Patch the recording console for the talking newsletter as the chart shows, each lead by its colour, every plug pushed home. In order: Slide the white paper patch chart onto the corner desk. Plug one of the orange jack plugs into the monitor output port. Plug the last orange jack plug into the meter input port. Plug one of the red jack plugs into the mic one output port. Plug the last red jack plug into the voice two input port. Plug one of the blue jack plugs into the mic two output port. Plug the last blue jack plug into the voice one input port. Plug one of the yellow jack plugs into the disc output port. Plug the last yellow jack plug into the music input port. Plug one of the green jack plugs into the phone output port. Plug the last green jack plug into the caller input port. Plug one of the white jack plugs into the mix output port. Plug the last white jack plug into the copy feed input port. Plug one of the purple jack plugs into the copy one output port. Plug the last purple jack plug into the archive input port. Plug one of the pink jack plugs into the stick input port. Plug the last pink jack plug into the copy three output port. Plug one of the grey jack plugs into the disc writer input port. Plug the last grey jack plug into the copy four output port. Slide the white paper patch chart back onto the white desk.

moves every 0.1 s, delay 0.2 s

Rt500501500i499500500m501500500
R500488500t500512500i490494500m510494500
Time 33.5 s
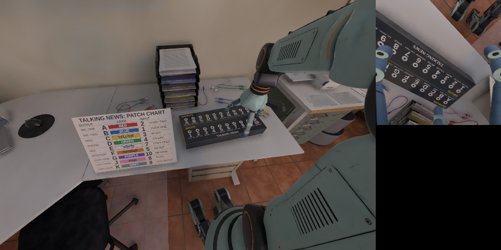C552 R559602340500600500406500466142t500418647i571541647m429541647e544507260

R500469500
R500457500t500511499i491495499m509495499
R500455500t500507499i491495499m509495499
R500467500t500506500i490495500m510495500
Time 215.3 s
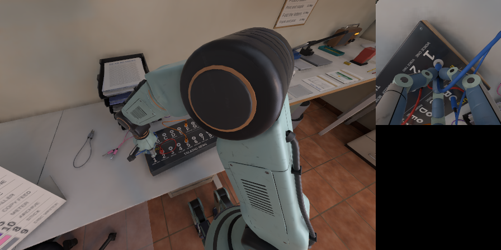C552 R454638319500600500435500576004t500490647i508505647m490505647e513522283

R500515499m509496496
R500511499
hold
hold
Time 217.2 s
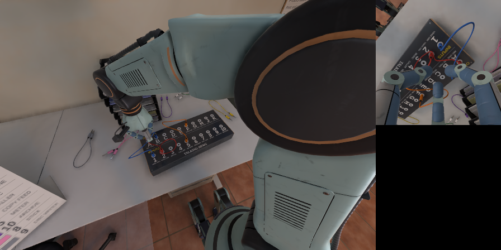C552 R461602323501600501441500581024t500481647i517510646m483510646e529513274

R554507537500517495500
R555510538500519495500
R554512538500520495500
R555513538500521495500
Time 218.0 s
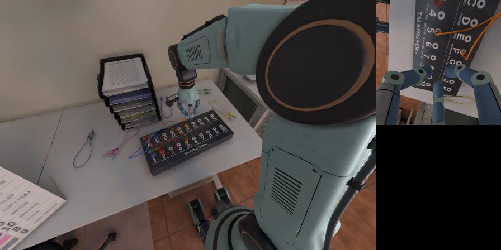C552 R508607355511599495494506600023t500481647i517510646m483510646e535516284

R554514538501521495500
R555513538501521496500
R555514538501521496500
R555515539501521496500
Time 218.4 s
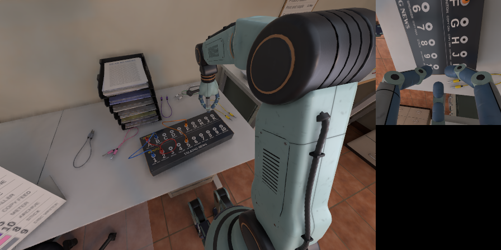C552 R532613371515598490526506596023t500481647i517510646m483510646e539523298

R554516538500520496500
R554518537500519496500
R553524536501518496500
R549530534501516497500
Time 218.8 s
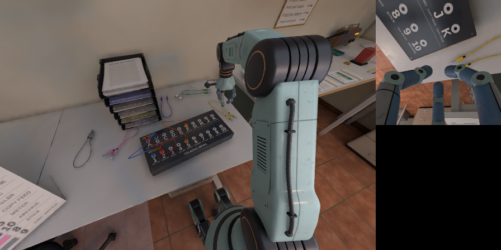C552 R556619387515598485555505583023t500481647i517510646m483510646e547537315

R541539529501515497500
R533547523501513497500
R520545514501509498500
R508538506501505499500
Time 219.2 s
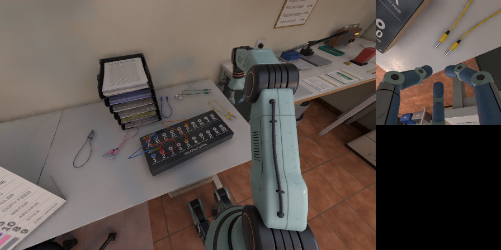C552 R576633400515597481574502568023t500481647i517510646m483510646e557558328

R501522501501502499500
hold
hold
hold
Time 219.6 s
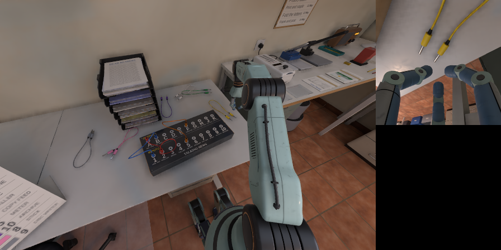C552 R579646402515597480578501562023t500481647i517510646m483510646e558564331

Rt500489500i492495500m508495500
Ri491495501m509495501
Ri491495500m509495500
hold
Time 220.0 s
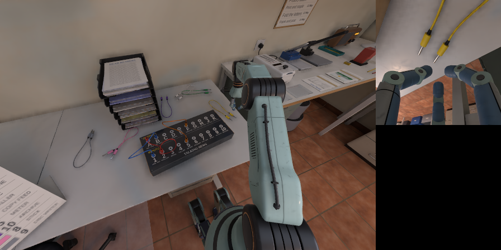C552 R579646402515597481578500562022t500476647i514508647m486508647e558563331

hold
Ri499499500
hold
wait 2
R499517506
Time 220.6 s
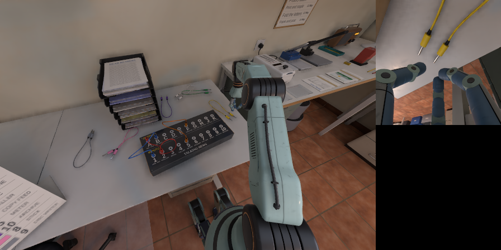C552 R579646402515597481578500562016t500470647i508504647m492504647e558563331

R498534512
R499540510
R501537504501500500500
R502523501
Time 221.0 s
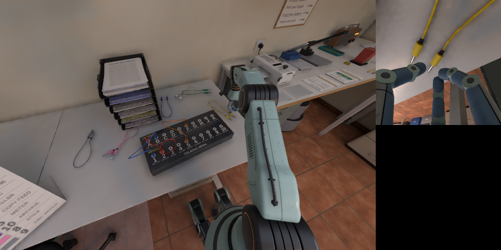C552 R579658405515597480578501562016t500470647i508504647m492504647e559574334

R501508500
Ri502501501
Rt500501500i503502502
Rt500505500i498499501m505498500
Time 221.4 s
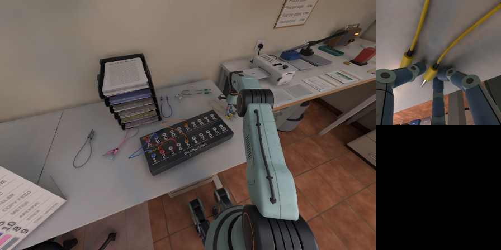C552 R579663406515597481578500562015t500470646i506503646m492504647e559577335

R500506500
R500508500
Rt500505500
Rt500505500
Rt500505500
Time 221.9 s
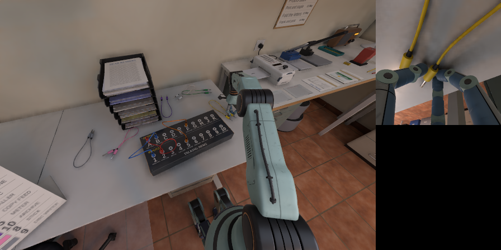C552 R579663407515597482578500562011t500473647i504503646m492504649e559577336

Rt500506500
hold
Rt500502499m505497497
Rt500507497i492494495m514493492
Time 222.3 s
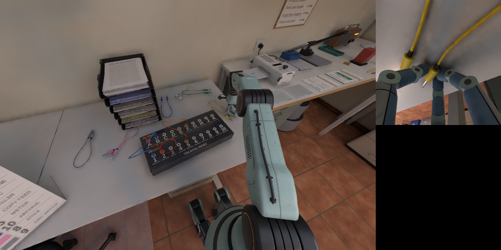C552 R579663406514597481578500562010t500476647i504503647m492504649e559577336

R502508500t500514494i484490489m521488486
R502502499t500519492i479488484m527486481
R501496499
R501488500
